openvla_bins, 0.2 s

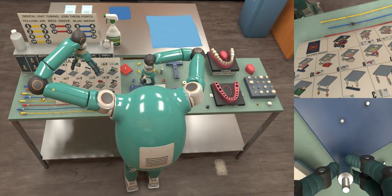R 3 -93 1731, -6 59 81, -87 -42 24, 6, tips 0 -12 144, 12 11 146, -12 11 146. L -348 -156 1432, -6 60 80, -98 -18 6, 126, tips 0 75 145, 12 -74 147, -12 -74 147. Base. Camera 1387, 6 -59 -81

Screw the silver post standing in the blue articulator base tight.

127 128 128 123 175 192 0 128 129 127 128 127 128 128 127 128 128 128 128 128 128 128 255 128 128 128 128 128 128 128 128 128 128 128 128
